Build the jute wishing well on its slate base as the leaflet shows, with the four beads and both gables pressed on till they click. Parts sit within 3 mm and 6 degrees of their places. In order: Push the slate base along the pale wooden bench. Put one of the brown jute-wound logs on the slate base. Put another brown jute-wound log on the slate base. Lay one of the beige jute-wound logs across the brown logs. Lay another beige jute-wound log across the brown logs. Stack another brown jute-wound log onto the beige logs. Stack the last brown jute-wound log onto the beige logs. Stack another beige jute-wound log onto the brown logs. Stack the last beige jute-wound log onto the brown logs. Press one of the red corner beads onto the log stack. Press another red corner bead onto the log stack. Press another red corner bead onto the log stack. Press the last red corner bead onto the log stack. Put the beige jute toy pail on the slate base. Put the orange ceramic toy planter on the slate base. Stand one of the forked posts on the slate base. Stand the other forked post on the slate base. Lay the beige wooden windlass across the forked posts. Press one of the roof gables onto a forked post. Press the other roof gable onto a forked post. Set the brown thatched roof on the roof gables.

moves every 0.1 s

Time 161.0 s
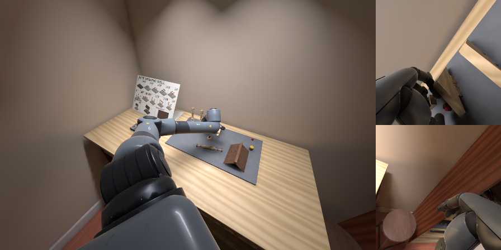C539 R636566229499600500587501550096t517487622i529606623m506607625r482607621e590563142 L527644419461591515464500407013t517475607i526433609m506456575r487460566e458583345 E560539

R500500499 L500513499
hold
L500502500
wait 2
Lt500497500i500502500
Lt500495500i500504500
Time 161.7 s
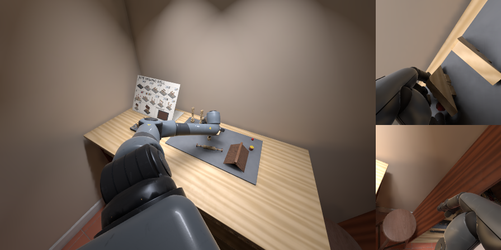C539 R636566229499600500587501550096t517487622i529606623m506607625r482607621e590563142 L527647419461591515464500407012t518473607i526434609m506456575r487460566e459585344 E560539

Li500504500
Li500504500
Li500504500
Lt500499500i500504500
Lt500498500i500504500
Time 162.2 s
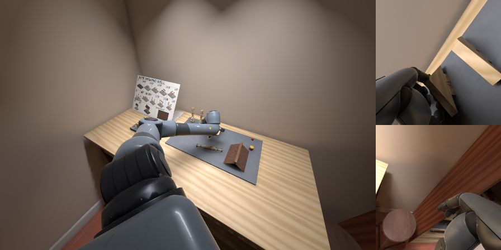C539 R636566229499600500587501550096t517487622i529606623m506607625r482607621e590563142 L527647419461591515464500407004t518469607i525440608m506456575r487460566e459585344 E560539

Lt500498500i500504500
Lt500497500i500504500
Lt500500499i500501500
Lt500498499i500502499m500500498r500500499
Lt501496498i500503498m500500497r500500497
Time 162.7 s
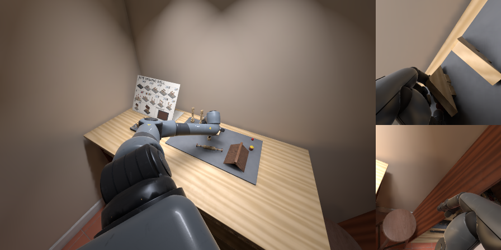C539 R636566229499600500587501550096t517487622i529606623m506607625r482607621e590563142 L527647419461591515464500407002t517468607i525442609m506456574r487460566e459585344 E560539

hold
Lt501494498i500505498m500500497r500500497
Lm500500497r500500497
Lm500500497
Lm500500497r500500497
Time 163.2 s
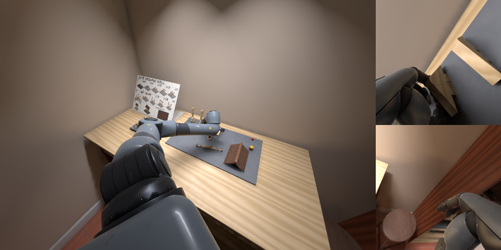C539 R636566229499600500587501550096t517487622i529606623m506607625r482607621e590563142 L527647419461591515464500407000t517467607i525443609m506456569r487460561e459585344 E560539

L500499500i500505497m500500497r500500497
L500492500m500500497
L500483500i500506497m500500497r500499498
L500470500m500500497
L500460500e494479506
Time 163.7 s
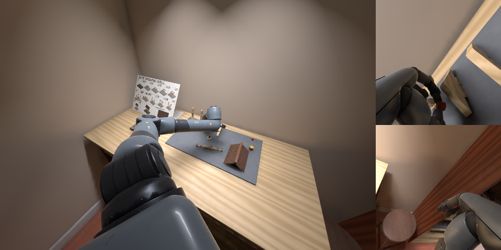C539 R636566229499600500587501550096t517487622i529606623m506607625r482607621e590563141 L527638419461591515464500407000t517467607i525444608m506456565r487459558e458582345 E560539

L500448500m500499498r500499499
L498442500
L488444502499499500500
L474453504499498500500
L456475506500497500500
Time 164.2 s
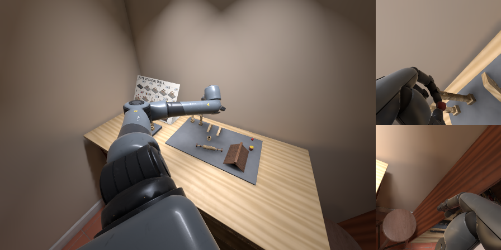C539 R636567229499600500587501550096t517487622i529606623m506607625r482607621e589563142 L519611420461591515466500406001t517467607i525444608m506455563r487458557e450567347 E560539

R499499501 L444495508500496500500
L440505508500496500500
L441508508500496500500
R500500499 L441509507500496501500
L440508508500495501500
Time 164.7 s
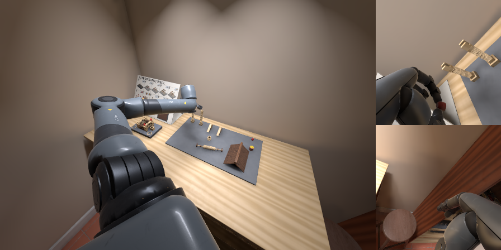C539 R636566229499600500587501550096t517487622i529606623m506607625r482607621e590563142 L491614424461591512472501404001t517467607i525444608m506455563r487458557e431559338 E560539

R500500499 L438508508500495501500
L438509508500495501500
L439508508500495501500
R500500501 L438508508500495501500e482506481
L439508508500496500500e485504484
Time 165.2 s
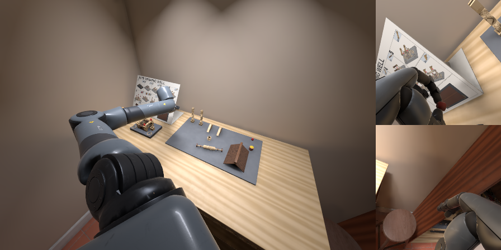C539 R636566229499600500587501550096t517487622i529606623m506607625r482607621e590563142 L454619429459591508481500402001t517467607i525444608m506455563r487458557e419566327 E560539

L439508508500496500500e487505484
L439508507500496501500e490503488
L441508507500496501500e493502491
R500500499 L447509507500496500500e496503494
L456511506500497500500e498503496
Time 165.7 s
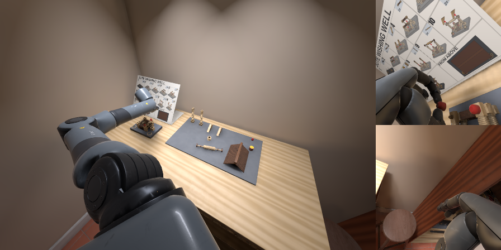C539 R636566229499600500587501550096t517487622i529606623m506607625r482607621e590563142 L423623433459591504488500401001t517467607i525444608m506455563r487458557e414567321 E560539

L474515503
L491517501501499501500
L499511500
hold
hold
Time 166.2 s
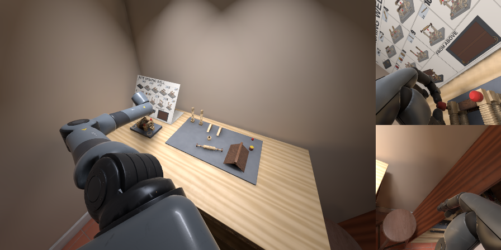C539 R636566229499600500587501550096t517487622i529606623m506607625r482607621e590563141 L419629434459591505490500401001t517467607i525444608m506455563r487458557e415570321 E560539

hold
L499501499499500497500
L498502499499500495500
L498503499499500496500
R500500500 L498504499
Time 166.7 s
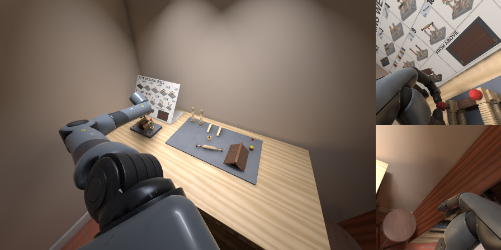C539 R636566229499600500587501550096t517487622i529606623m506607625r482607621e590563142 L418629434463593504490500401001t517467607i525444608m506455563r487458557e414570321 E560539

L499504500
L500503500
L501502500
L501502500
hold
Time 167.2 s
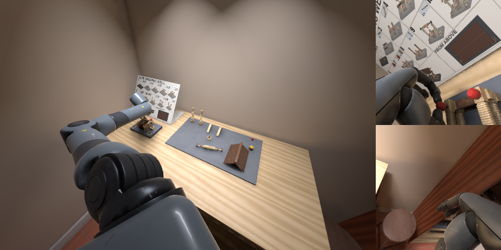C539 R636566229499600500587501550096t517487622i529606623m506607625r482607621e590563142 L418631434463593503490500401001t517467607i525444608m506455563r487458557e415571321 E560539

hold
L500497500
R500500500 L500494500
L500495500
hold
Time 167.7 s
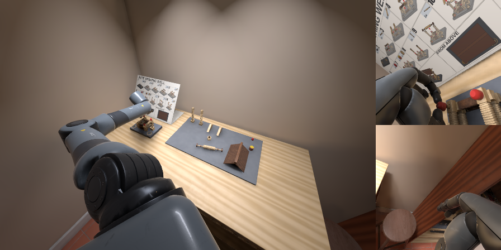C539 R636566229499600500587501550096t517487622i529606623m506607625r482607621e590563141 L418629434463593503490499401001t517467607i525444608m506455563r487458557e414570321 E560539

hold
hold
L501500500502500498500
L502501499503500496500
R500500500 L500502499502500497500
L499503500
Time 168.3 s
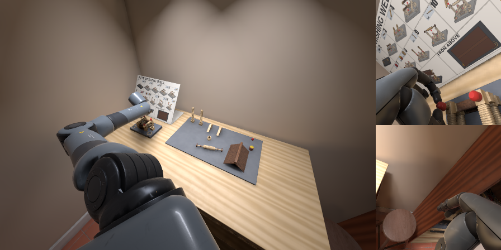C539 R636566229499600500587501550096t517487622i529606623m506607625r482607621e590563142 L419629434467594506490503401001t517467607i525444608m506455563r487458557e414571319 E560539

R500500501 L499504500
L500504500
hold
hold
R500500499 L501501500
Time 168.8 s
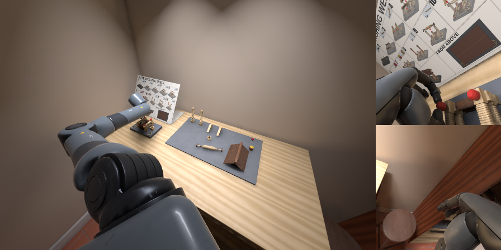C539 R636566229499600500587501550096t517487622i529606623m506607625r482607621e590563142 L419630434467594506490503401001t517467607i525444608m506455563r487458557e414572319 E560539

hold
hold
L500497500
L500493500
hold
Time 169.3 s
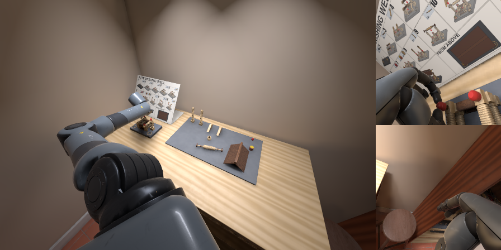C539 R636566229499600500587501550096t517487622i529606623m506607625r482607621e590563141 L419629433467594506490503401001t517467607i525444608m506455563r487458557e413571319 E560539

hold
L500499500
Lt503494499r500499499
hold
L499501501
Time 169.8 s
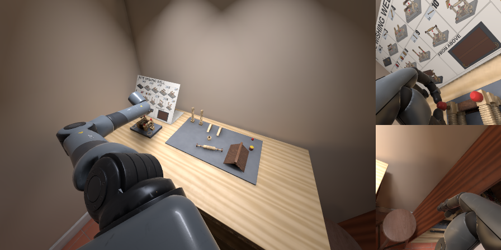C539 R636566229499600500587501550096t517487622i529606623m506607625r482607621e590563141 L419629434467594506490503401001t518467608i525444608m506455563r486457556e413571319 E560539

L498502502
L498503501
L499504500
L500504500
L500503500
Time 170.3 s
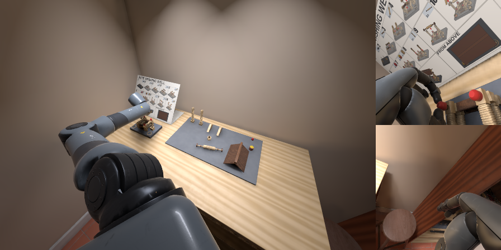C539 R636566229499600500587501550096t517487622i529606623m506607625r482607621e590563142 L418630434467594506490503401000t518467608i525444608m506455563r486457556e414572320 E560539

hold
hold
hold
L500502500
L500503500
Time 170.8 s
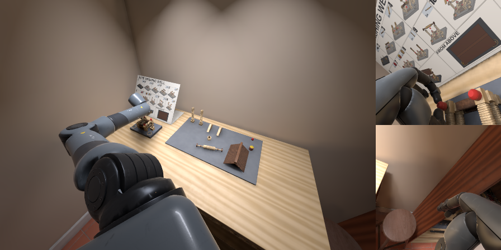C539 R636566229499600500587501550096t517487622i529606623m506607625r482607621e590563142 L418631434467594506490503401000t518467608i525444608m506455563r486457556e414572320 E560539

hold
hold
hold
L500502500
L500504500
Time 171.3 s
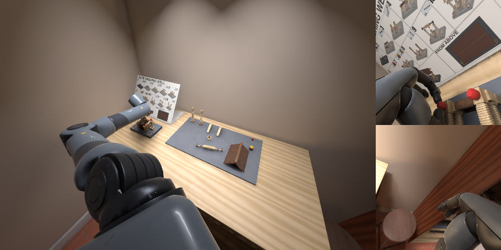C539 R636566229499600500587501550096t517487622i529606623m506607625r482607621e590563142 L418632434467594506490503401000t518467608i525444608m506455563r486457556e414572320 E560539

L500505500
L500505500
L500505500500500500500
hold
L500501500
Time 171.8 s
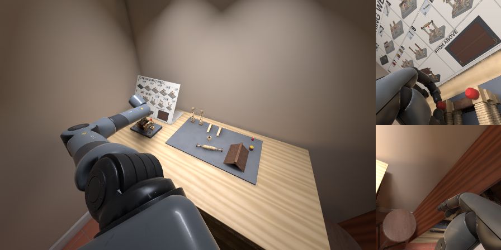C539 R636566229499600500587501550096t517487622i529606623m506607625r482607621e590563142 L418632434467594507490503401000t517466608i525444608m506455563r486457556e414573320 E560539

L500498500
L500497500
L501496500
hold
Lt501494497
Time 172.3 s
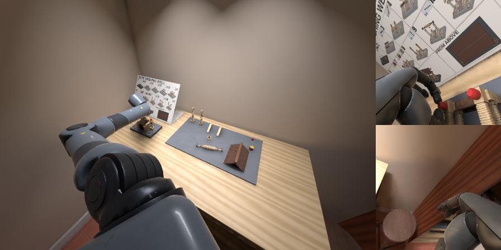C539 R636566229499600500587501550096t517487622i529606623m506607625r482607621e590563141 L418631434467594506490503401000t518466608i525444608m506455563r486457556e414573319 E560539

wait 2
Lt501496498i500504498
Lt501499500i500501500
Lt500501500i500499500
Lt500502500i500498500
L500500500t500503500i500497500
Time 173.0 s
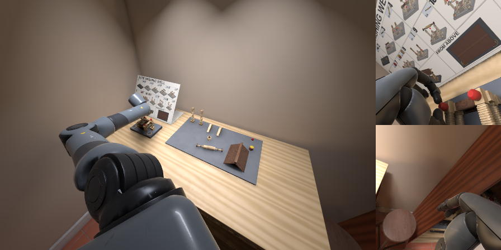C539 R636566229499600500587501550096t517487622i529606623m506607625r482607621e590563142 L419631434467594506490503401001t517467608i525443609m506455563r486457556e414572319 E560539

Lt500503500i500497500
Lt501506501i501494500m500500502r500501502
R500499501 L499500500i501494500m500500506r500501505
Lt500503500m500502507r500501505
R500500500 L499500500m500501507r500501505
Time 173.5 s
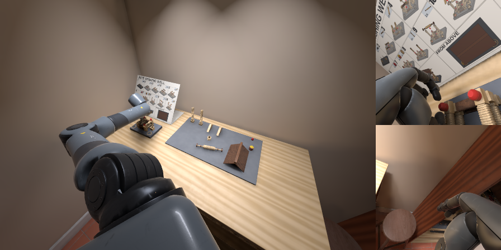C539 R636566229499600500587501550096t517487622i529606623m506607625r482607621e590563142 L418631434467594506490503401010t518473608i525437609m506456567r487458559e414572319 E560539

Lm500500506r500501505
Lr500501505
hold
Lm500500501
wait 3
L501500499
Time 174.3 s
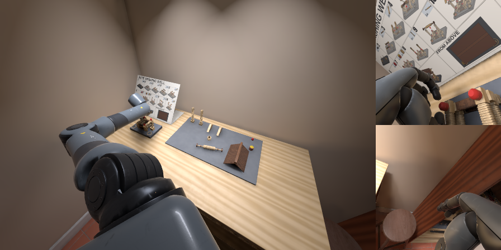C539 R636566229499600500587501550096t517487622i529606623m506607625r482607621e590563142 L418631434467594506490503401010t517473608i526435609m506456574r487459566e414572319 E560539

R500500499 L502500500
hold
hold
hold
L500492500
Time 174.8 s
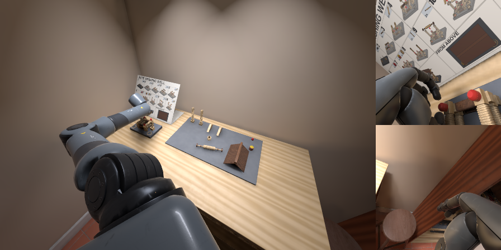C539 R636566229499600500587501550096t517487622i529606623m506607625r482607621e590563141 L419631434467594506490503401010t517473608i526435609m506456574r487459566e414572320 E560539

L502485499e497490499
L511479497500502500500
L522479495499504499500
L540488492498507498500
L555498490498509498500
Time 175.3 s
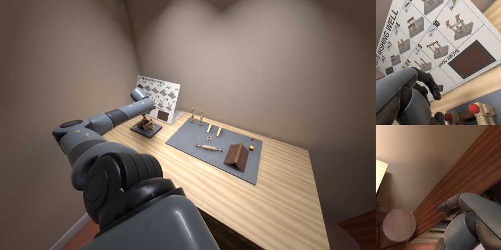C539 R636567229499600500587501550096t517487622i529606623m506607625r482607621e590563142 L429623432469595507484502401010t517473608i526435609m506456574r487459566e413569319 E560539

L562504488498510498500e503499505
L564504487498510497500
L564504486497510497500
L563504486497510497500
L564504486497511497500
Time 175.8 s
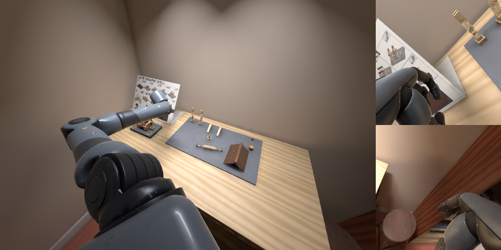C539 R636566229499600500587501550096t517487622i529606623m506607625r482607621e590563142 L463625424474596509465499406010t517473608i526435609m506456574r487459566e416569323 E560539

R500500501 L563504486497511497500e513497515
L563504486498510496500e515495517
L563504486498510496500
L563504486497510497500
R500500499 L564503486497510497500
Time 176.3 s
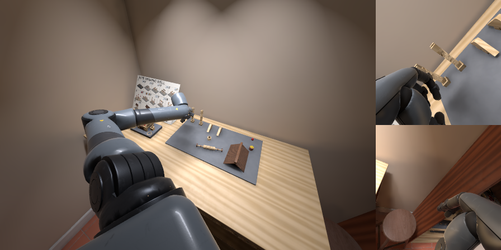C539 R636566229499600500587501550096t517487622i529606623m506607625r482607621e590563142 L498627416481598509448497415010t517473608i526435609m506456574r487459566e426567333 E560539

L565503486498511496500
L564504486498511496500
L564504486497510496500
L563504486497510496500
L564504486498511496500
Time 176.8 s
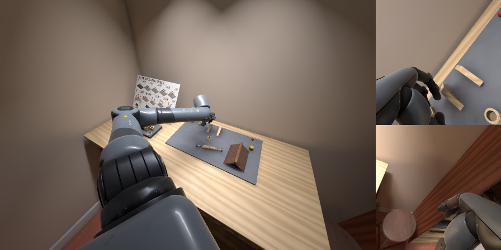C539 R636566229499600500587501550096t517487622i529606623m506607625r482607621e590563141 L532629408487599507432496426010t517473608i526435609m506456574r487459566e443571343 E560539

L565504486498511496500
L564504486498510496500
L564505485497510497500
L564505485497511497500
L564505486498511496500
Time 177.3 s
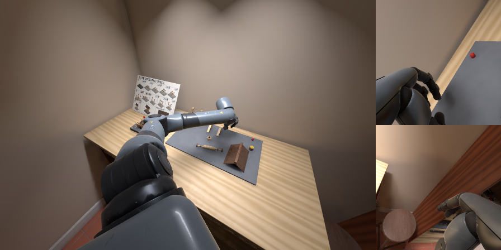C539 R636566229499600500587501550096t517487622i529606623m506607625r482607621e590563141 L567631400494600504419497442010t517473608i526435609m506456574r487459566e468583347 E560539

L563505486498510496500
L563504486498510496500
L560504486498510497500
L552506488498508497500
L535511492499505498500
